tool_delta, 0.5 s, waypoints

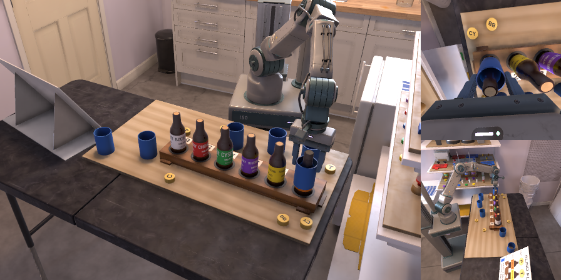R 262 707 876, -1 100 0, -87 -1 49, 58. Base. Camera 851, -1 58 81, 100 1 0

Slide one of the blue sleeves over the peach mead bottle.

R500500525500500500490 B500500500
